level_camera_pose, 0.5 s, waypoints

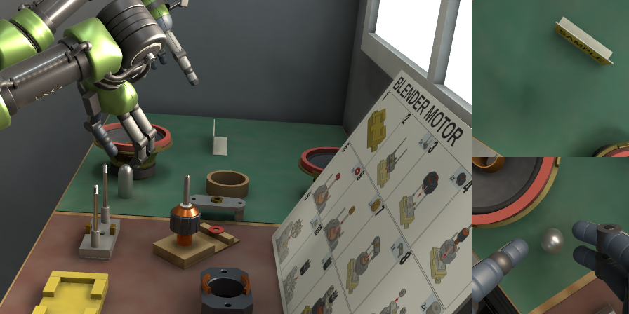R -151 359 948, 18 93 31, 87 0 -49, 36, tips 0 -27 145, 12 26 147, -12 26 147. L -101 285 1233, 37 90 22, 52 0 -85, 126, tips 0 78 144, 12 -76 145, -12 -77 145. Base. Camera 437, 3 35 94, 100 -7 0
R462590487518593531587500451036t500500500i500500500m500500500 L475571558537590522552500415126t500500500i500500500m500500500 B500500500

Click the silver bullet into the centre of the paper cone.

R462597486518593531587500451036i500500499m500500499 Lt500499500
